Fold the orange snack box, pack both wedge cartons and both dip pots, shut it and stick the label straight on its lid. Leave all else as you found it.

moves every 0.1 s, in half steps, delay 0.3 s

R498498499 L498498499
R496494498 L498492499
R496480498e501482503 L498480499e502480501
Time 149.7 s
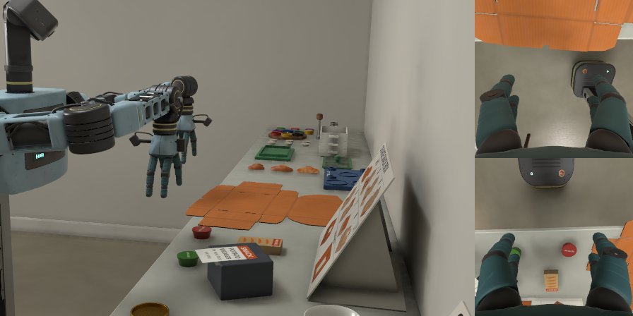C511 R456591606500600500519500598112t519434631i519566631m481566631r481434631e427545535 L459591706500600500482500402112t519566631i519434631m481434631r481566631e391558733

R496462498e501466503 L496460498e503466499
R498444499e501448503 L496444498e503448499
R498436499e501442503 L496436498e503442499
R498438499e501440503 L496438498e502438501
R498448499e500446500 L498448499e500444500
R496468498e500462500 L498466499e500458500
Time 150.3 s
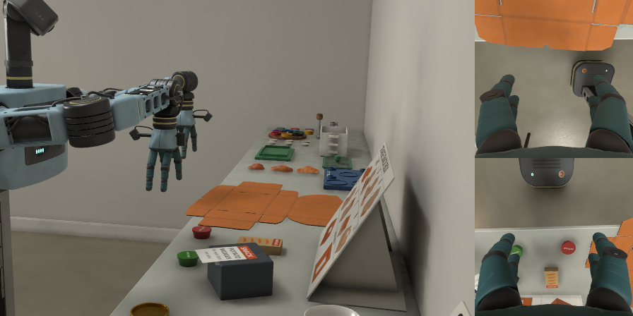C511 R456585606500600500519500598112t519434631i519566631m481566631r481434631e427538536 L459584706500600500482500402112t519566631i519434631m481434631r481566631e391552733

hold
hold
hold
hold
L496498498 B500501500
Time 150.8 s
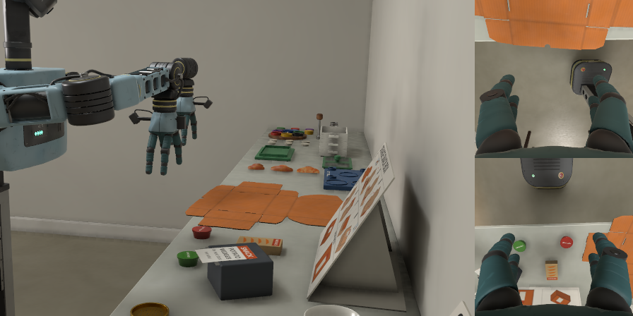C511 R456577606500600500519500598112t519434631i519566631m481566631r481434631e427530536 L459576706500600500482500402112t519566631i519434631m481434631r481566631e391544733

B501505500
R498498499 B502511499
B503518499
B504525498
B505532498
B505538498
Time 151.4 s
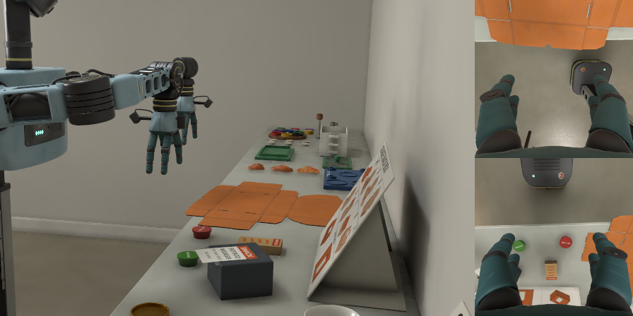C511 R457577608500600500519500598112t519434631i519566631m481566631r481434631e428530540 L460576709500600500481500402112t519566631i519434631m481434631r481566631e392544737

B506543498
B507547497
L498498499 B508552496
B509556496
B509559496
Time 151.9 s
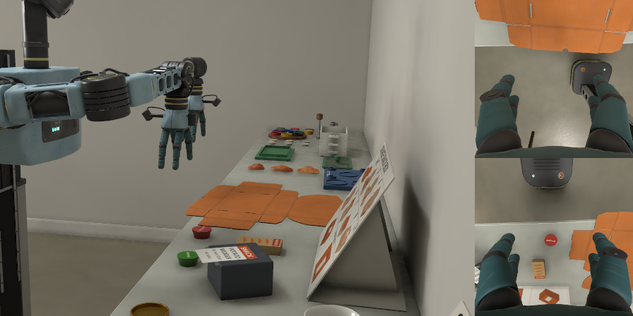C511 R463577626500600500519500598112t519434631i519566631m481566631r481434631e434530558 L467576726500600500481500402112t519566631i519434631m481434631r481566631e400544756

B510561497
B510563496
B510564496
B510565496
B510564496
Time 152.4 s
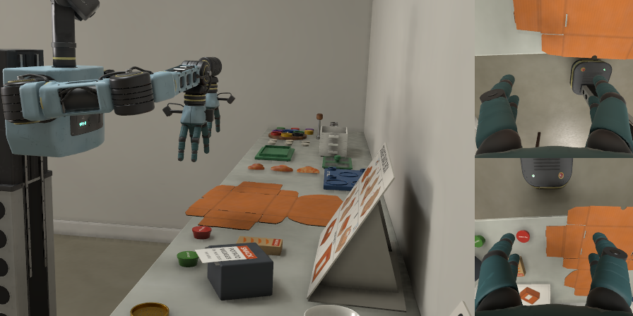C511 R474577653500600500521500598112t519434631i519566631m481566631r481434631e444530586 L479576753500600500479500402112t519566631i519434631m481434631r481566631e413544785

B509563496
B509561496
B509558497
B509555497
B508551497
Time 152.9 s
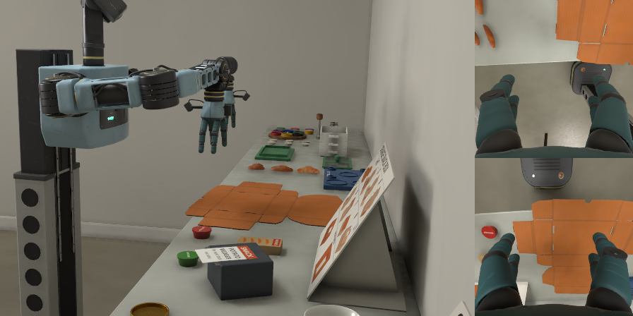C511 R486577683500600500522500598112t519434631i519566631m481566631r481434631e455530617 L492576783500600500478500402112t519566631i519434631m481434631r481566631e426544815

B507546497
B506541497
B505535498
B505529498
B504523499
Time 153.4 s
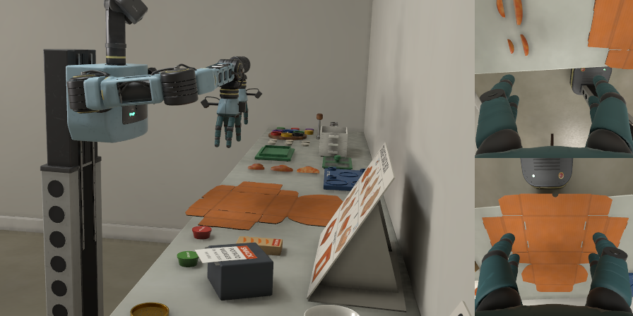C511 R496577707500600500523500597112t519434631i519566631m481566631r481434631e463530640 L503576808500600500477500403112t519566631i519434631m481434631r481566631e437544839

B503517499
B501509499
hold
hold
hold
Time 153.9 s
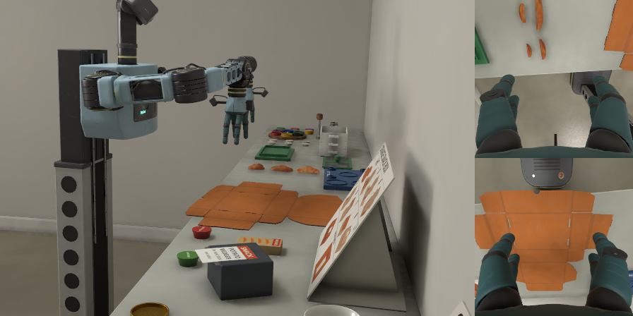C511 R501577719500600500524500597112t519434631i519566631m481566631r481434631e467530650 L509576819500600500476500403112t519566631i519434631m481434631r481566631e442544849

hold
hold
hold
hold
hold
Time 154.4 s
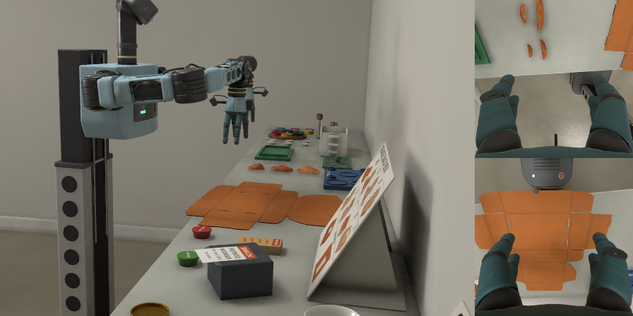C511 R501577718500600500524500597112t519434631i519566631m481566631r481434631e467530650 L509576818500600500476500403112t519566631i519434631m481434631r481566631e442544849

hold
L499500497500504500500
L499502493497510501500
L500506487496518500500
L502508480493528501500e505506498
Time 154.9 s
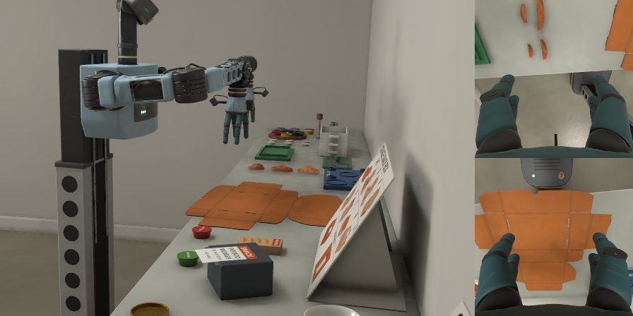C511 R501577718500600500524500597112t519434631i519566631m481566631r481434631e467530650 L509576819500600500476500403112t519566631i519434631m481434631r481566631e442544849

L503510474490540501500e511510497
L504512468487552500500e511512497
L506514460485562499500e514512496
L507516454481570497500e516510495
L507516449480578496500e523514492
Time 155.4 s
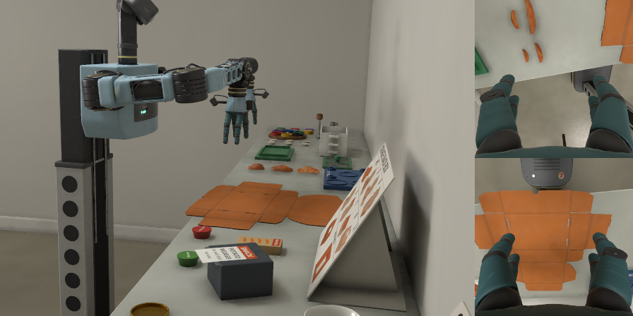C511 R501577718500600500524500597112t519434631i519566631m481566631r481434631e467530650 L509578815499600496459495409112t519566631i519434631m481434631r481566631e444545849

L507516445479586493500e525510491
L508514440478594490500e528508490
L507514438476600485500e525504491
L507512438476604482500e528500490
L505510437475608479500e528498490
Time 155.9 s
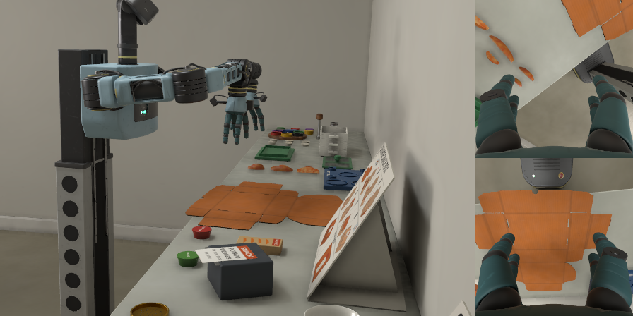C511 R501577718500600500524500597112t519434631i519566631m481566631r481434631e467530650 L511581806496599484419487443112t519566631i519434631m481434631r481566631e448547847

L504508438474610477500e532498488
L505506441473612474500e525496491
L505504446474610472500e529494489
L504504450473610469500e523490492
L502502455474606468500e523486492
